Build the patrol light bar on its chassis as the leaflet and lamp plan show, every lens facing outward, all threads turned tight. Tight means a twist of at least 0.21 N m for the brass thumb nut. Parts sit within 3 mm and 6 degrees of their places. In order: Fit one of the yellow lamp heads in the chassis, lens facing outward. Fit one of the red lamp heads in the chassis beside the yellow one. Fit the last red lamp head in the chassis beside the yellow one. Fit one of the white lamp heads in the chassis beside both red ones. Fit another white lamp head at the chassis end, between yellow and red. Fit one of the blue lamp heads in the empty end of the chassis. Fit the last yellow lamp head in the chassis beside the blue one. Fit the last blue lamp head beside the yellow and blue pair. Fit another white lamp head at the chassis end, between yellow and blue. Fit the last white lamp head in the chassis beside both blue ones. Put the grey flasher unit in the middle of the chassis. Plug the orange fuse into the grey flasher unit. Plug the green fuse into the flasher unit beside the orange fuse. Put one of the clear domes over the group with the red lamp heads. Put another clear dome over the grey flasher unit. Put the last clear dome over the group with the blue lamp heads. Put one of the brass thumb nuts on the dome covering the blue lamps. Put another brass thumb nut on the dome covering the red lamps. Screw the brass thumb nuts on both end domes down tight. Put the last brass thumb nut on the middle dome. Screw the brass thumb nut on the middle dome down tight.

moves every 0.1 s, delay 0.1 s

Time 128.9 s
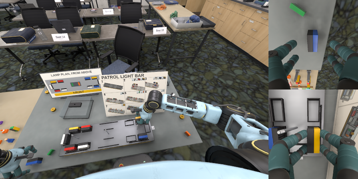C553 R509652309475597495484500599020t519482630i519519631m481519630r481482630e595593284 L365654254486599497519500402066t519541631i519459631m481459631r481541631e377545201

hold
R502500499 L502499500
L503498500
hold
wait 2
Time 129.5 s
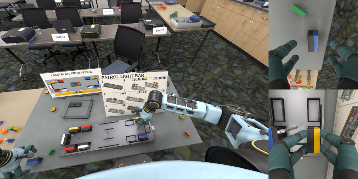C553 R510652309475597495484500599020t519482630i519519631m481519630r481482630e595593284 L365654254486599497519500402066t519541631i519459631m481459631r481541631e377545201

R502501499
R502503499501500501500
R502506499
R502508499
R502509500501501500500
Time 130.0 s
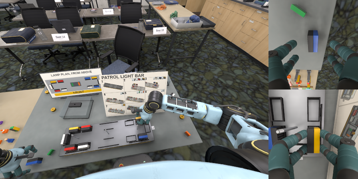C553 R510653309474596496484500599020t519482630i519519631m481519630r481482630e595593284 L365654254486599497519500402066t519541631i519459631m481459631r481541631e377545201

R501509499
R501508499
R501507499
hold
